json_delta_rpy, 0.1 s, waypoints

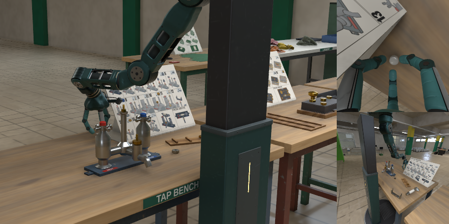R 516 78 907, 0 -8 -100, -21 97 -7, 34, tips 0 -25 152, 22 13 152, -22 13 153. Base. Camera -1088 1250 1465, 70 -68 -24, -69 -72 1

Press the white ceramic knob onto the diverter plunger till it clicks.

{"arm": {"position": {"x": -0.2, "y": -0.1, "z": -0.2}, "rotation": {"roll": 0.3, "pitch": -0.5, "yaw": 0.2}, "thumb": {"thumb_x": 0.0, "thumb_y": -0.1, "thumb_z": 0.0}, "index": {"index_x": 0.3, "index_y": 0.0, "index_z": 0.1}, "middle": {"middle_x": -0.6, "middle_y": 0.6, "middle_z": -0.7}}}
